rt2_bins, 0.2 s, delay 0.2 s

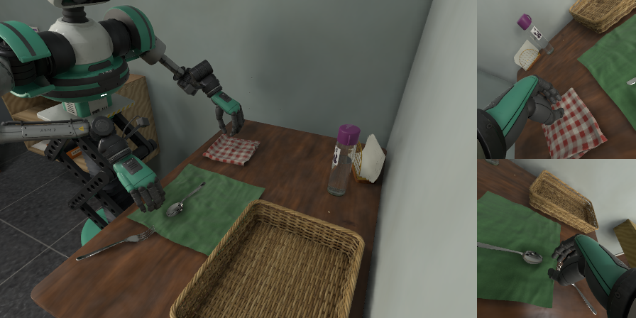R 470 -226 79, 3 11 -99, 97 -24 1, 23, tips 15 28 124, 21 65 125, 4 65 125, -12 66 122, -28 68 109. L 500 139 115, 0 0 -100, -100 1 0, 16, tips 15 -31 124, 21 -63 126, 4 -62 125, -13 -63 122, -27 -65 110. Base. Camera 944 -634 589, -39 74 -55, 89 46 -2

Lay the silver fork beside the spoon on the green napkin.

0 120 98 129 129 127 107 196 128 128 128 128 128 128 128 128 128 128 128 128 128 128 128 128 128 128 128 128 128 213 128 128 128 128 128 128 128 128 128 128 128 128 128 128 128 128 128 128
